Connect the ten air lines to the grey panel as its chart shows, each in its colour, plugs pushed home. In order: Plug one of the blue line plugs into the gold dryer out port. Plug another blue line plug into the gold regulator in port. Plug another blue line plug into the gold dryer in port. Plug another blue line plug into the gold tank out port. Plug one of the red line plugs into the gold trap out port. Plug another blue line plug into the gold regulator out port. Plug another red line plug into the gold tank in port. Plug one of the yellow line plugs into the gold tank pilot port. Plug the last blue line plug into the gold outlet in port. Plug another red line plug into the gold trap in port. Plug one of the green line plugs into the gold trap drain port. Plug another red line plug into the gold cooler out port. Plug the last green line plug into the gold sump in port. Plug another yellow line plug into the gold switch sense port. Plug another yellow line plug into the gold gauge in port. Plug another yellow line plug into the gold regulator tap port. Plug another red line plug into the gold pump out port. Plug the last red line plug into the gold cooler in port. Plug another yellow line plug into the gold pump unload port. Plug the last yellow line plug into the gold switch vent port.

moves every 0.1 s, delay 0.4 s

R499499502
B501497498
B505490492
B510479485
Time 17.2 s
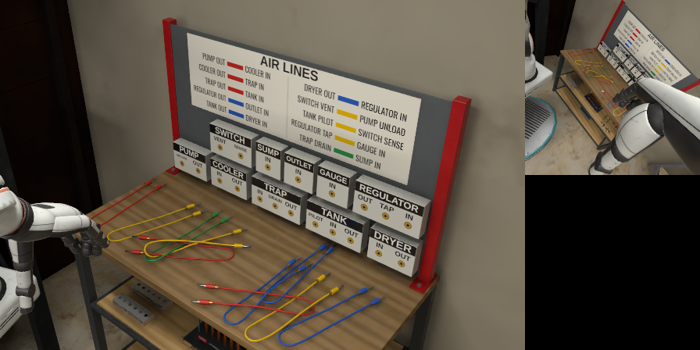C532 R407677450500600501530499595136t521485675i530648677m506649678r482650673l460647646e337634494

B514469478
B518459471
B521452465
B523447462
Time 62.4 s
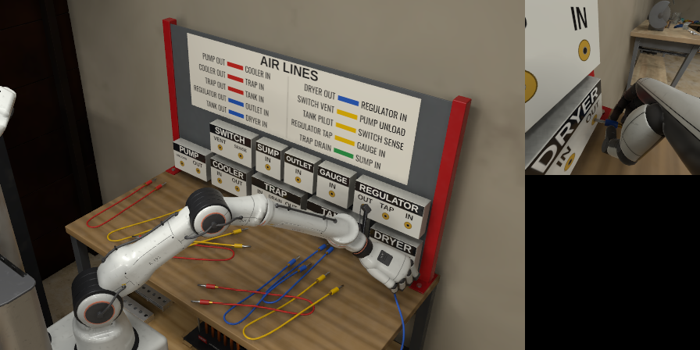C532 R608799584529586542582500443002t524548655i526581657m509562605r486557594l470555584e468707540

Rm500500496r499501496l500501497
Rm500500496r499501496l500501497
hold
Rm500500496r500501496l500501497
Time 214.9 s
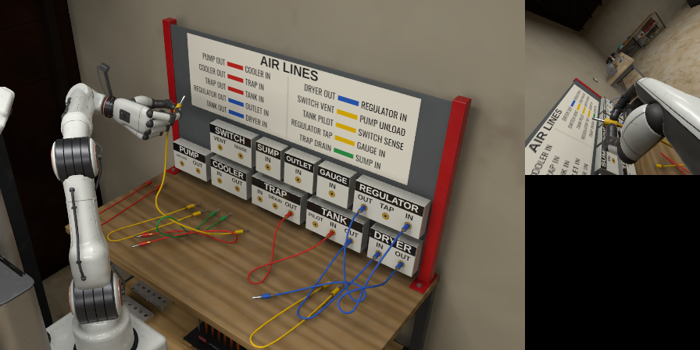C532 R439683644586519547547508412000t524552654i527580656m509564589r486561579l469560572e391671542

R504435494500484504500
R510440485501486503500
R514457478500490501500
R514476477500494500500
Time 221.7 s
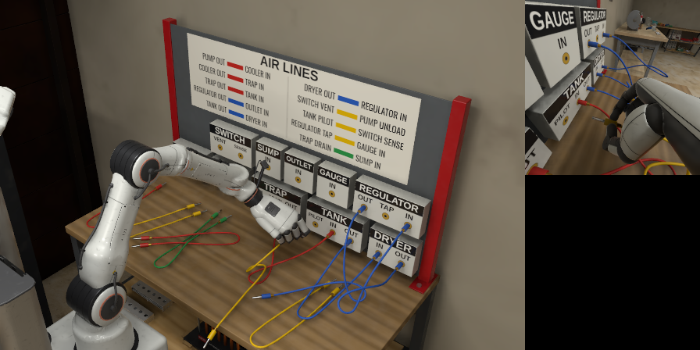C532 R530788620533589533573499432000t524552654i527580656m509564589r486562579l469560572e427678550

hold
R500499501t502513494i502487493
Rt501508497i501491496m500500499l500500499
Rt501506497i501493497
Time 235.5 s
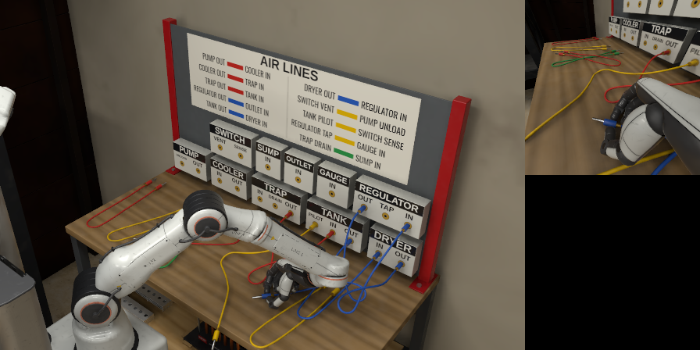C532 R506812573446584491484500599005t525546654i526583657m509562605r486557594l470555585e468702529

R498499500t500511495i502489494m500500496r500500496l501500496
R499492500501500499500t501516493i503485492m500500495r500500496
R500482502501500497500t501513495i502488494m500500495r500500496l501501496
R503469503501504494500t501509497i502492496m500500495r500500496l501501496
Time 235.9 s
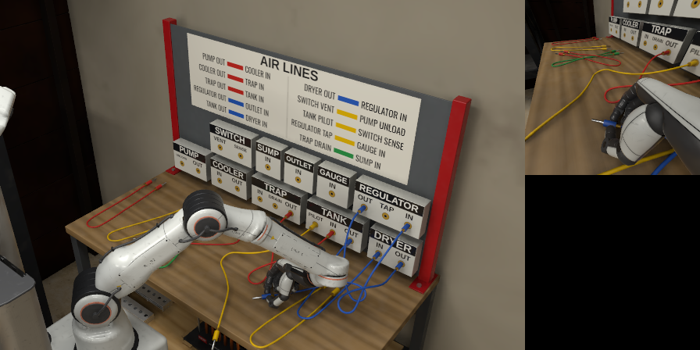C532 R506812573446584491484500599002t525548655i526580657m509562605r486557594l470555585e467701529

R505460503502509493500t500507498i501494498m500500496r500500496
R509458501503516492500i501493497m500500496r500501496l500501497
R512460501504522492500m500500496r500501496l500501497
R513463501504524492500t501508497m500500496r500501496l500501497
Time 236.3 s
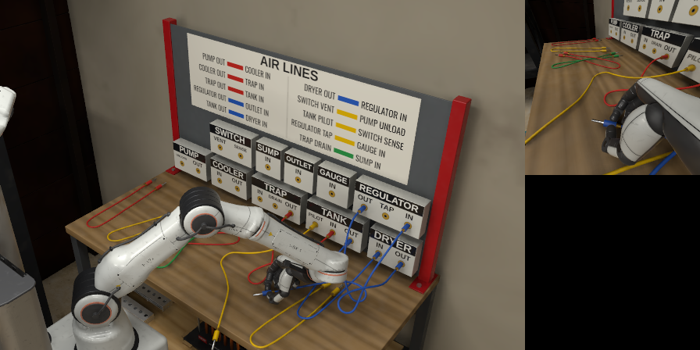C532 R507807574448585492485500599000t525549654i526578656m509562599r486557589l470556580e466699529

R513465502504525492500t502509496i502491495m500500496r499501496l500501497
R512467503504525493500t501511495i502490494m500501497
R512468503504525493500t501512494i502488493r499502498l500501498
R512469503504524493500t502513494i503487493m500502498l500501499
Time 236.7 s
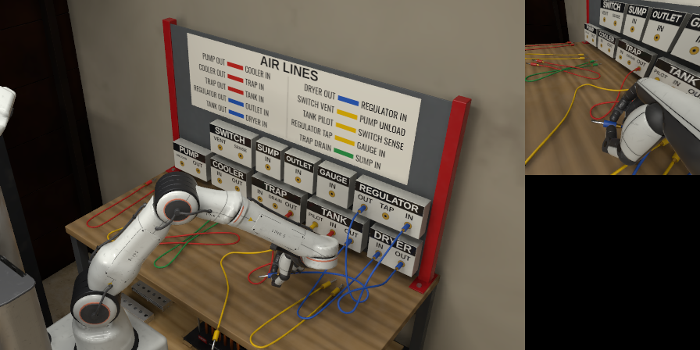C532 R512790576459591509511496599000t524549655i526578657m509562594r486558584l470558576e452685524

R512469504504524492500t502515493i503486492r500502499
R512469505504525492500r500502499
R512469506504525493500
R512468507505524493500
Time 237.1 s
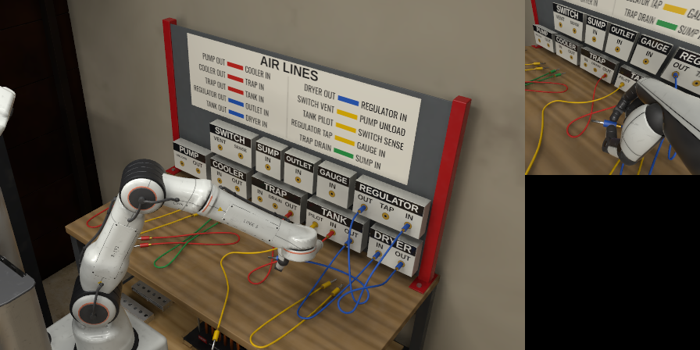C532 R519776578475593526547487588000t524549654i526578657m509563590r486559580l469559573e435674519

R513468508506524493500
R513468510506525493500
R513467513506525494500
R513465516508525495500
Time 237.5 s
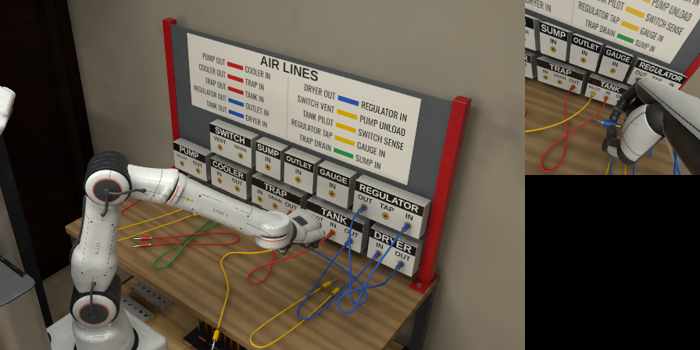C532 R526763581497593538574477563000t524549654i527578657m509564589r486561579l469559572e417668518

R512466519508523496500
R508473521507519497500
R504480522506515499500
R501484521506512500500
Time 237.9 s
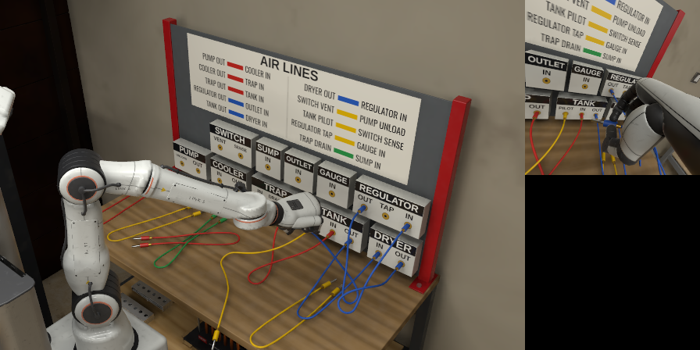C532 R533749585520588544589465530000t524549654i527578657m509564589r486561579l469559572e403666516

R497487525505512502500
R490494534506515505500
R481505541506518508500
R476514542505520511500
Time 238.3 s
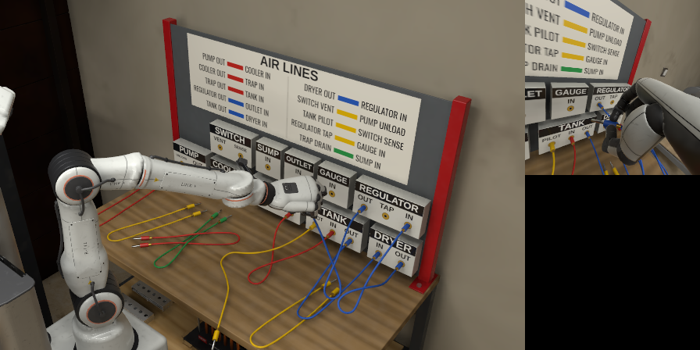C532 R537740593533583545592462504000t524550654i527578657m509564589r486561579l469559572e399666516

R474520541504520512500
R473525542502519513500
R475527542501519513500
R480527541501517513500
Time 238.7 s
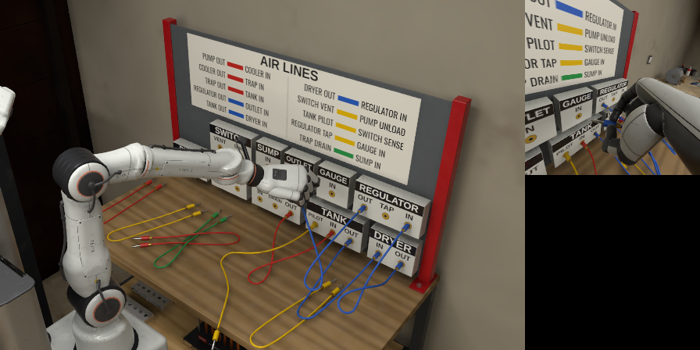C532 R532739609537582544593472475000t524550654i527578657m509564589r486561579l469559572e402666518

R487526540501515511500
R499521537502513508500
R509516533502511506500
R513509523502506503500
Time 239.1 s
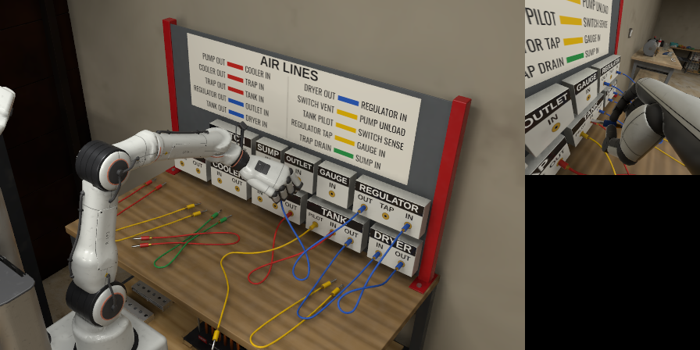C532 R520750626534587536584490447000t524549654i527578657m509564589r486561579l469559572e410669532

R512504513502502500500
R507499504
Ri502487493
Rt502513494i501489494
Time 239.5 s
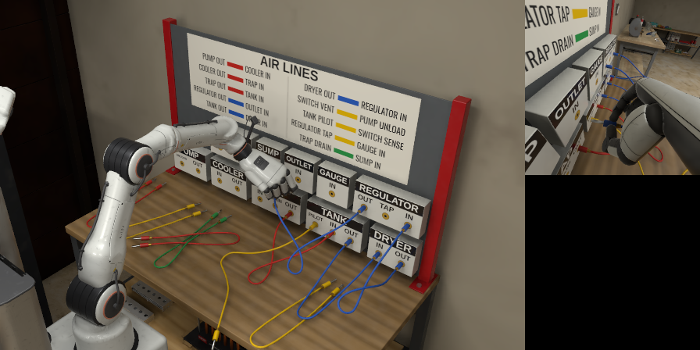C532 R520759641530590531573500431000t524549654i527578657m509564589r486561579l469559572e420677552

Rt502508496i501493496r500501499l500500499
Rt502507497i501494497
hold
R500499498t501507497l501500500
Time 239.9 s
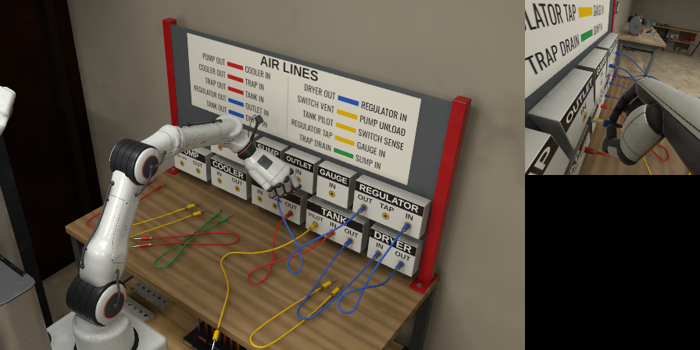C532 R522759643531589532572500431000t524550654i527578657m509564589r486561579l469559572e423680556

R501499498
hold
hold
hold
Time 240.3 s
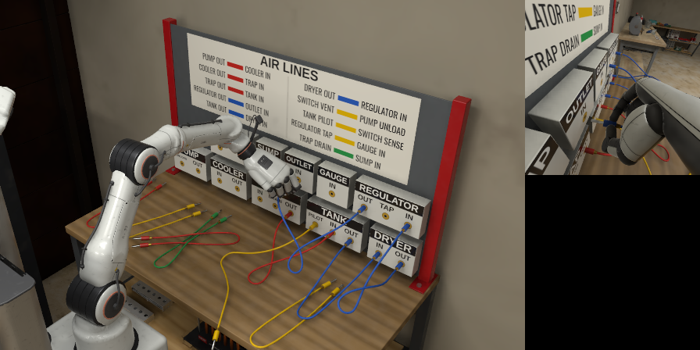C532 R522759643531589533572500431001t525549654i526578657m509564589r486562579l468559571e423680556

hold
R502499502501500499500
R504499504502501498500
R504500505503501497500
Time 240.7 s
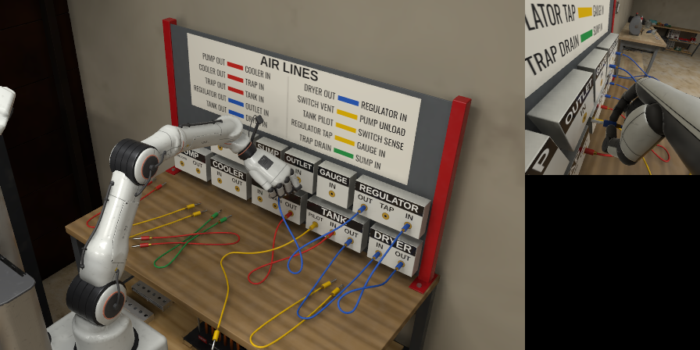C532 R523759643531589533572500431001t525549654i526579657m509564589r486562579l469560571e423680556

R504499504504501496500
R504499504
R503499504
R502499502
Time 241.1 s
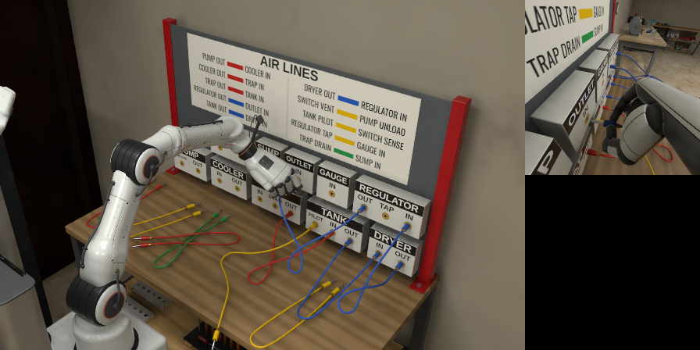C532 R524759645533588534572500430001t525549654i526579657m509564589r486562579l469560571e423680556

hold
hold
hold
hold
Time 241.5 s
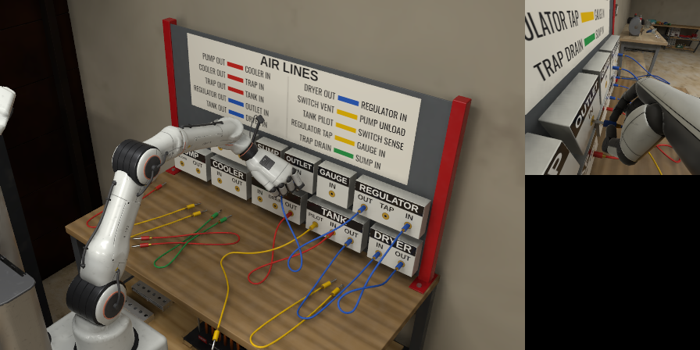C532 R526759647535586536571500430001t525549654i526579657m509564589r486562579l469560571e424681558

hold
R500499501
R502499504
R503499505
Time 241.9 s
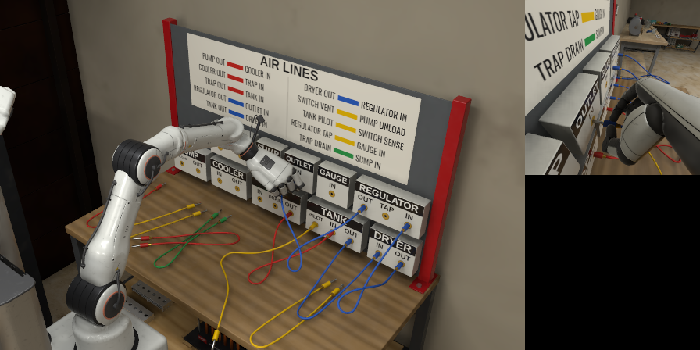C532 R526759647536586536571500430001t525549654i526579657m509564589r486562579l469560571e424681558

R504499505
R503499503t501508497i501492496
R502500501t502509496i501490495
Rt503511495i502489494
R501500500t503512495i502488494
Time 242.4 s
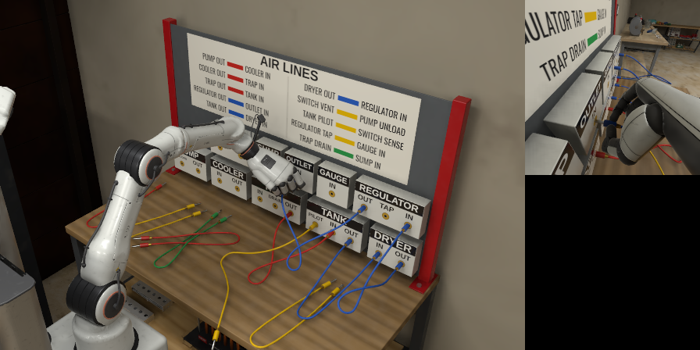C532 R527759648535586536571500430001t525549654i526579657m509564589r486562579l469560571e425683559

Rt504514494i503487493
Ri503486493
Rt504517492i503484491r499500500l501500501
Rt503519491i502482489
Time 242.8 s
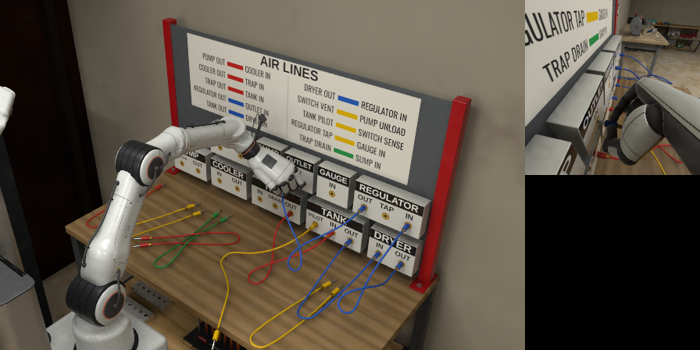C532 R528759649536586536571500430000t524550654i526578657m509564589r486562579l469560571e425683560

Rt504520490i503481489
R502499502
R503498504i502480488
R504499505
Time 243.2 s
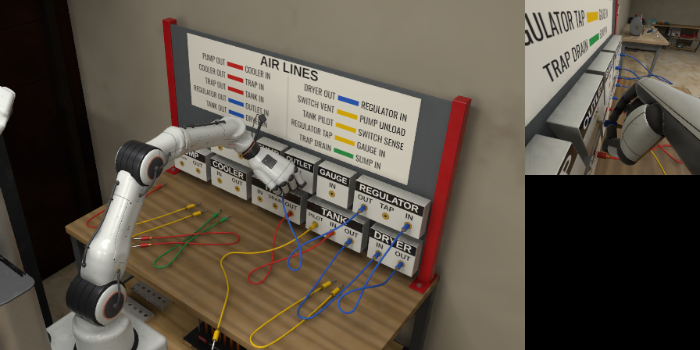C532 R528759649536586536571500430000t524550654i527578657m509564589r486562579l469560572e425683560

R505499506
R506500508
R507500508
R508500509t504520490
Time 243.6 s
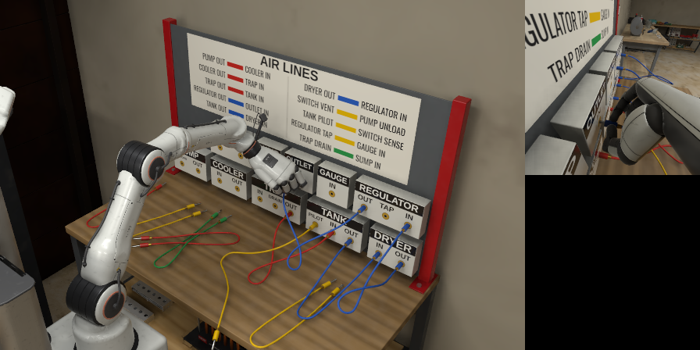C532 R528759650535586536571500430000t523550654i526578657m509564589r485562579l469560572e426684561

R507500509
R505501506
R504501505
hold
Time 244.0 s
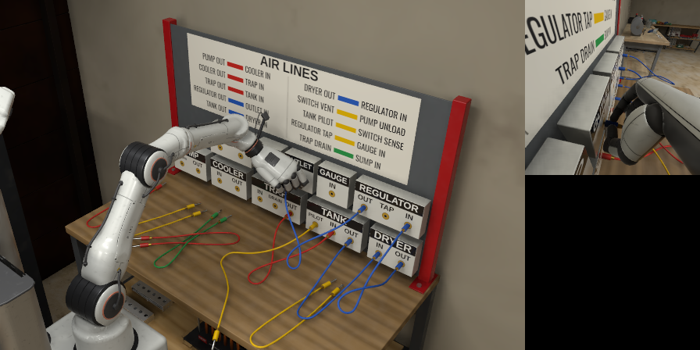C532 R530759652535586536571500430000t523550654i526578657m509564589r485562579l469560572e427686562

hold
hold
R502500502500500500500t504512495i503487493
R500500500t501502499i501498499l500500501
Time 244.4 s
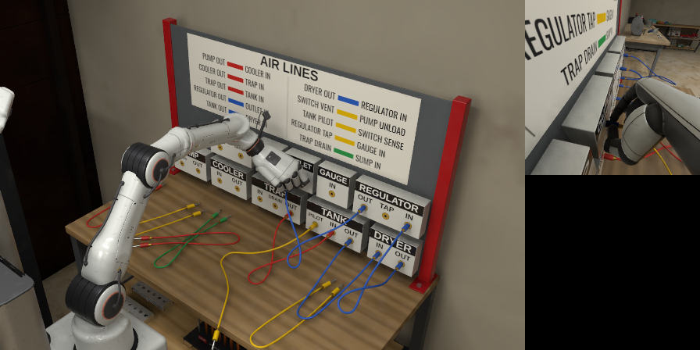C532 R531759653536586536571501429000t521551654i526579657m509564589r485562579l469560572e428687564

R500499500t500499500i500501500l500500501
Rt500498500i499502500l501500500
Rt500498500i499502500l501500500
Rt500497500i500502500
Rt501493500i499509499m500499505r500498503l501498503
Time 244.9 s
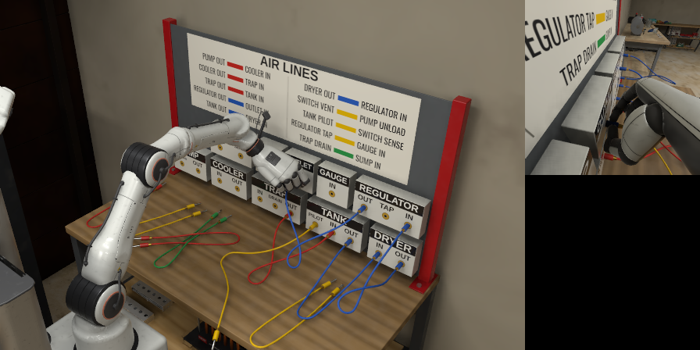C532 R531759653536586537571501429000t521551654i527579657m509564589r485562579l469560572e428686563

Rt502495500i499510499m500498510r500498504
Rt503498501i499506500m500497511r501497509l501497508
R499498497m499499510r500499506l500499505
R492493492500499500500t501495501i499504500m499500506l501499503
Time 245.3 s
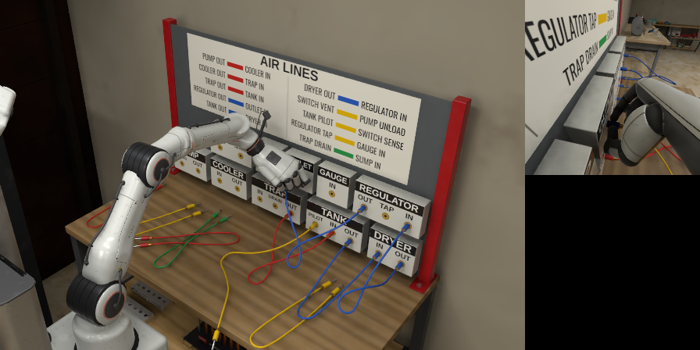C532 R531759654536586536571501430003t521549654i526581657m509564589r485562579l468559572e428687564

R484488486499497500500t500492501i499507500r500500503l501500502
R476487484497491498500t499493500m500501502l501500502
R471492485495486497500t500496500r500500503l501500502
R469497488495483497500r500500503l500500503
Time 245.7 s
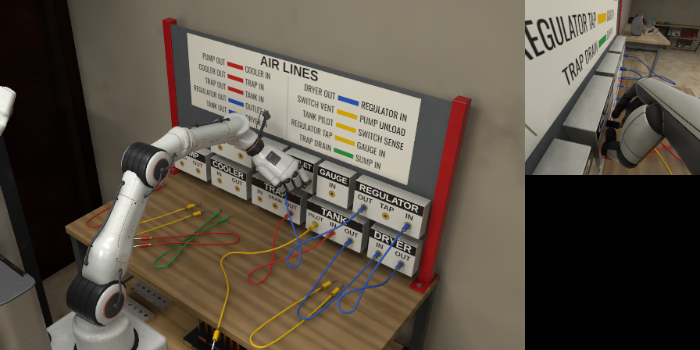C532 R531759653536586536571501429011t524544654i525590657m509561601r486558587l469556579e428686563

R469500490495482497500m500500501
R469503491496482498500r500499502
R468505493496482498500l501500501
R468506493496482498500r500499501
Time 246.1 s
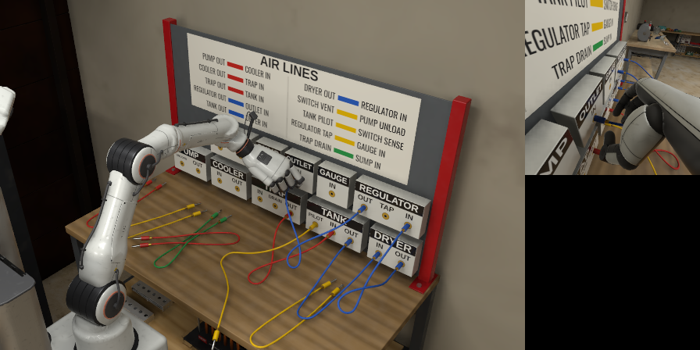C532 R523755648534586537577497437022t523537655i524597657m509562604r486558590l469556581e420678553

R467507494497481498500
R466508495498481499500
R466509495498482499500
R466510496498481499500
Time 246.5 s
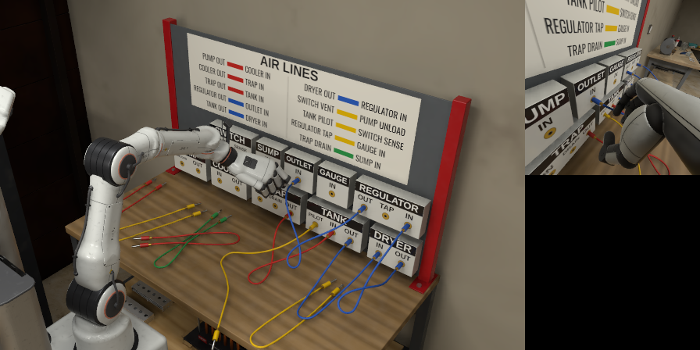C532 R507756644527588540592488464023t524535655i524597657m509562605r486558593l469556584e412671541

R466510496498481499500
R466511496498481500500
R465512497498481500500
R465512498499482500500
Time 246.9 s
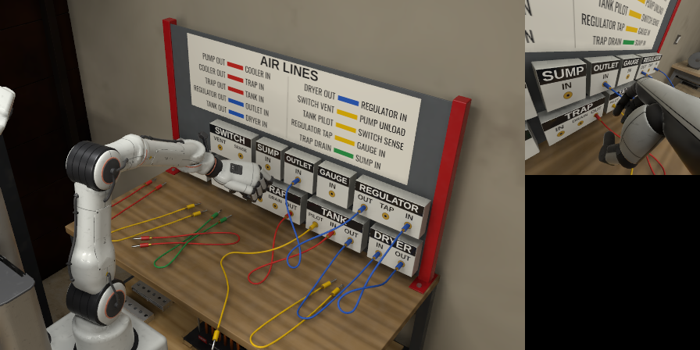C532 R492760643518589542598484492023t524535655i524597657m509562605r486557594l470556584e405667529

R465513498499481501500
R465513498499481501500
R465514499499481502500
R465514499499481502500
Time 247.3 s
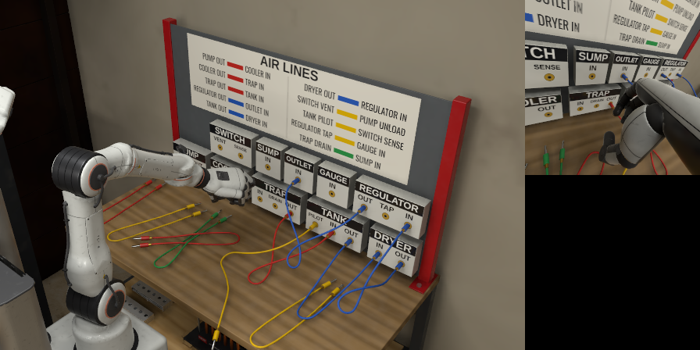C532 R478765641509590543597482517023t524535655i524597657m509562605r486557594l470556585e400666521

R466514500499480502500
R466515500499480502500
R466516500499481503500
R466516500498481504500
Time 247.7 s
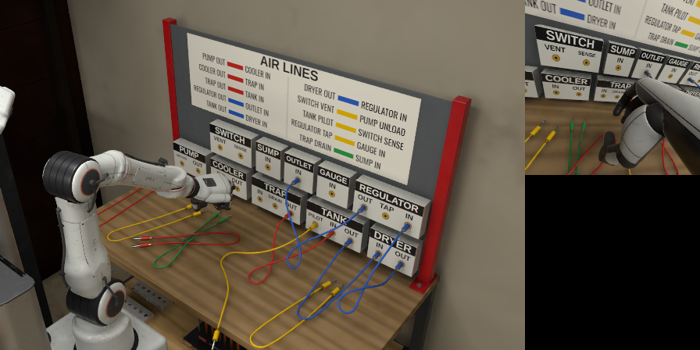C532 R459771641495591541587483547023t524535655i524597657m509562605r486557594l470556585e398666515

R467516500498481504500
R468516501498481504500
R470514502499481504500
R471514502499481505500
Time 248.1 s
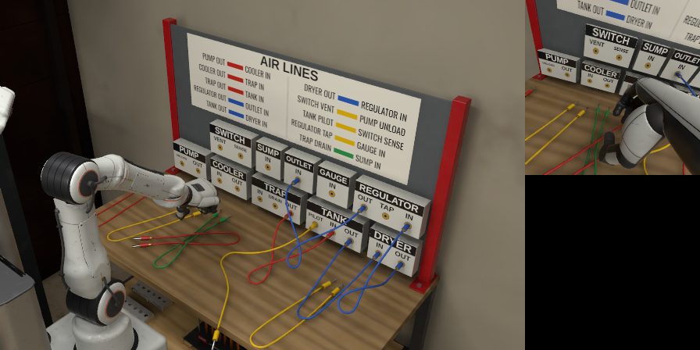C532 R445777640484592537572485568023t524535655i524597657m509562605r486557594l470556585e398666515

R472514501499482505500
R474514502498482505500
R475514503498481506500
R477515503498482506500
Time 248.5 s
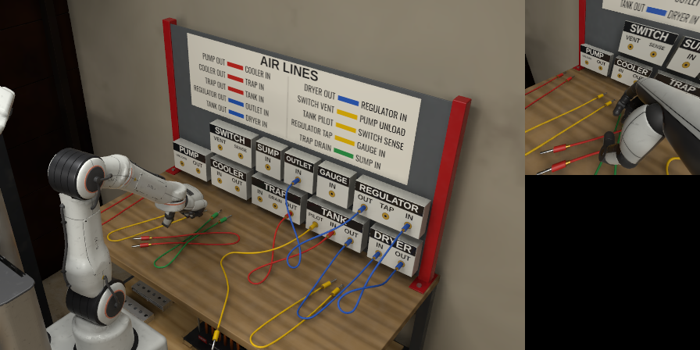C532 R428785640469591526547491588023t524535655i524597657m509562605r486557594l470556585e400666520

R478515502499482506500
R480515503499482507500
R484516503499483507500
R489516503499487505500
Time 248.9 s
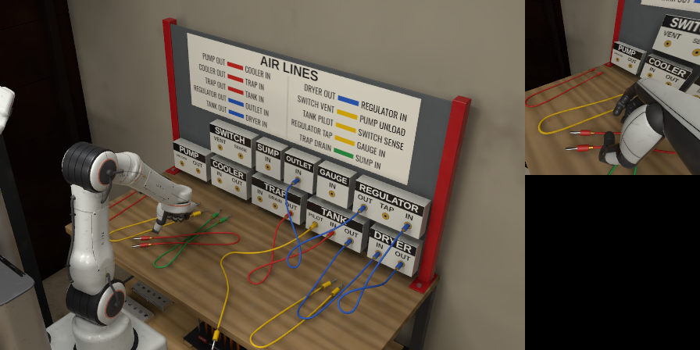C532 R416790640459590514525496597023t524535655i524597657m509562605r486557594l470556585e405668530

R494514502499492504500
R498507501500496503500
hold
R501499500
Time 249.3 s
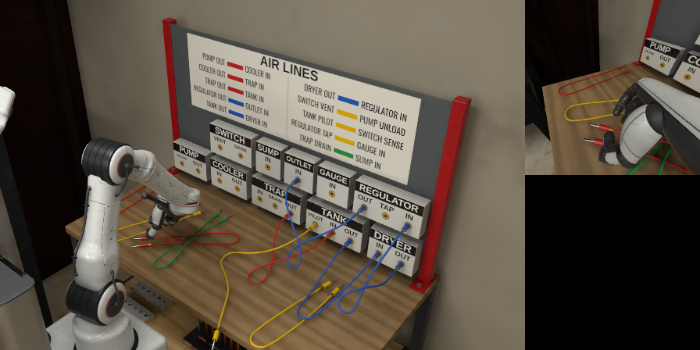C532 R405798640448586497494500600023t524535655i524597657m509562605r486557594l470556585e412672544

hold
hold
hold
R499503490t501506500i501494500
